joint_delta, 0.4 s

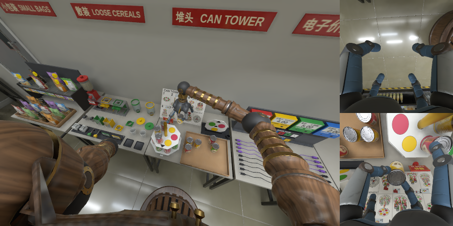R joints 14 67 -85 82 67 -92 25, 692 67 212, -1 0 -100, 74 67 -1, 46, tips 0 -33 177, 117 0 177, 0 32 177, -116 0 177. L joints 33 37 88 94 -37 -94 6, 79 782 27, 0 0 -100, 64 -77 0, 120, tips 0 70 179, 69 0 179, 0 -69 179, -69 0 179. Torso joints 453. Base. Camera 112 21 933, 63 15 -76, 23 -97 0

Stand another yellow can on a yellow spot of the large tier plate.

R478482511532481482723485t500517492i501500499m499475487r500500500 L500500500500500500500501t500500500i500500500m500500500r500500500 B500500500
